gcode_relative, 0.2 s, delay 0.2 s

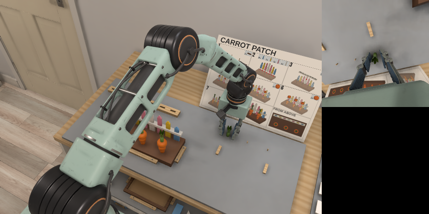R 610 -150 35, -1 0 -100, 1 100 0, 33. Base. Camera -93 -262 912, 59 33 -73, 46 -89 -3

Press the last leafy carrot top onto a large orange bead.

G91 G1 X0.0 Y-0.1 Z0.6 A0.0 B0.0 C0.0 S0.3
